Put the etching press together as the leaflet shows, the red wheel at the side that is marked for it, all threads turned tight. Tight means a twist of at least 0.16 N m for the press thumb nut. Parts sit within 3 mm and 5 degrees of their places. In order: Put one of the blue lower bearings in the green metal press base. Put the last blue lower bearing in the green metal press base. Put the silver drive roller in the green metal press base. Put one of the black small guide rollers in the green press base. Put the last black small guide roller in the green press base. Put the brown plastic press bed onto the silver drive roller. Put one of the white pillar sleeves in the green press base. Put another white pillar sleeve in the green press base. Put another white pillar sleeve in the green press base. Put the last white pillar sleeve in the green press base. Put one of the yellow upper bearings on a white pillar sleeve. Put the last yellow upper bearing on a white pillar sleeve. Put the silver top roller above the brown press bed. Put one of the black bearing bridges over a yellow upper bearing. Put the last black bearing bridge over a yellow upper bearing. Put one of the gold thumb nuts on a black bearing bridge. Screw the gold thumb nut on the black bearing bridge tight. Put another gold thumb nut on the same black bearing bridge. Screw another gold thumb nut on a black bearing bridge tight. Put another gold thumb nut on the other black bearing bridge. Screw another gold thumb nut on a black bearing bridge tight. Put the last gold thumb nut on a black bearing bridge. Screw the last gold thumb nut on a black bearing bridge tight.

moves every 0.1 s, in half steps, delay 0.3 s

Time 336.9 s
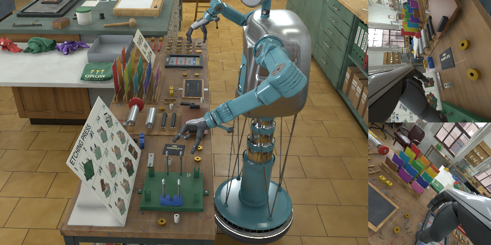C532 R516688762500600500400500504060t515510624i521584625m504585625e601674782 L499716547449571452569500427060t515505624i515402625m506457574e582632519

hold
hold
hold
hold
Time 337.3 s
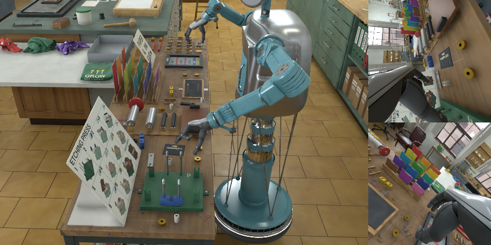C532 R515688761500600500400500503060t515510624i521584625m504585625e599674782 L500716546449571452569500428060t515505624i515402625m506457574e583632519

L487502510500506500500t500501500i500499500
L473502522500512500500
L455504534500518500500
L442506544500524500500
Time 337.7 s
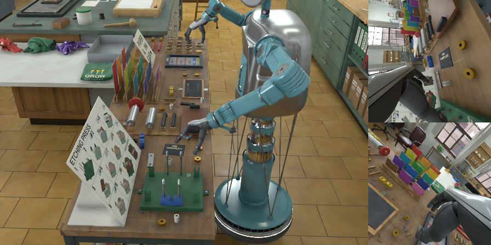C532 R515688761500600500400500503060t515510624i521584625m504585625e599674782 L500716546449571452569500428060t515505624i515402625m506457574e583632519

L431506552500528500500
L424506556500530500500
L420506558500532500500
L419506561500534500500
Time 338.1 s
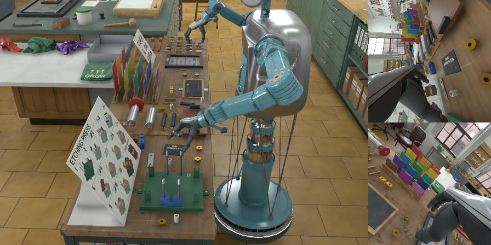C532 R515688761500600500400500503060t515510624i521584625m504585625e599674782 L490718555443571460558500418062t515506624i515401625m506457574e579639519

L417506564500536500500
L415506565500536500500
L419506561500534500500e415524536
L427506554498530501500
